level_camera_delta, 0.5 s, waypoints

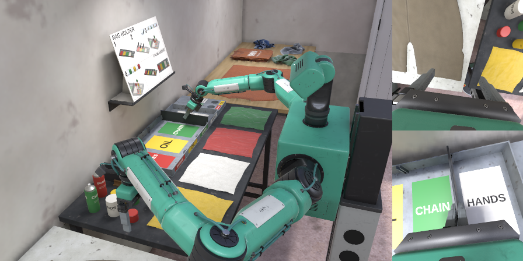R -86 870 1805, -47 86 17, 35 1 94, 4. L -192 694 796, 0 100 0, 36 0 93, 110. Base. Camera 922, -1 47 88, 100 3 0

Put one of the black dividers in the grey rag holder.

R499507500500501500498 L500500499500500500500 B500500500
